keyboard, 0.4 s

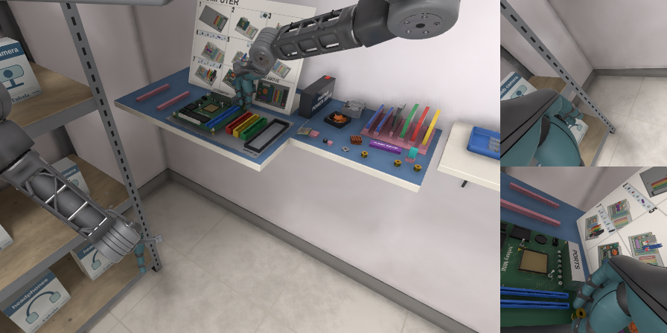R -13 450 845, 1 100 0, -41 1 91, 10, tips 15 33 125, 24 59 125, 6 58 125, -10 40 66. L -305 732 499, 0 100 -1, 34 -1 -94, 96, tips 15 12 123, 21 -106 124, 4 -106 125, -13 -107 122. Camera 1364, 0 64 77, 100 0 0

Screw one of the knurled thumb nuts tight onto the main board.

R> d1 r1 w1 e46 x10 thumb 3 18 -8 index -2 -10 -4 middle -1 -9 -5 ring 0 0 -4
